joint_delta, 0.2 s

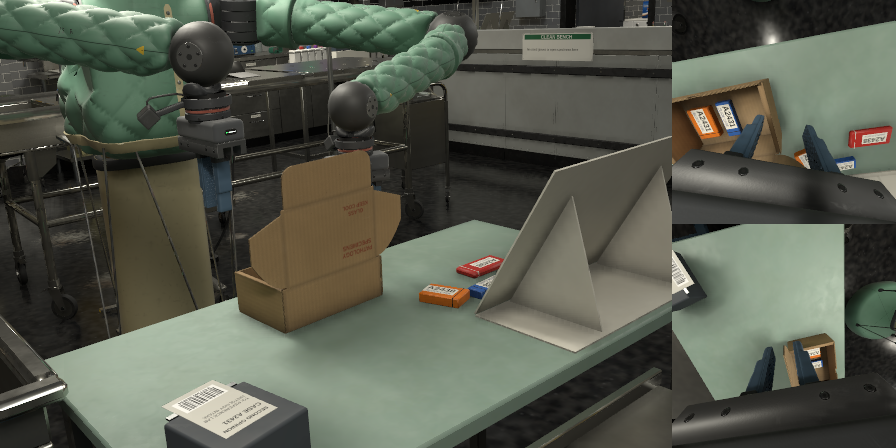R joints 97 26 -105 79 99 -80 -53, 915 -78 243, -1 0 -100, -97 -26 1, 26. L joints 80 48 -93 105 80 -81 49, 757 223 123, 0 0 -100, 15 99 0, 55. Torso joints 764. Base. Camera 1934 -335 504, -88 38 -28, 41 91 -6

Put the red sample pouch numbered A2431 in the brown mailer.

L499545498502503508390500 B500500500
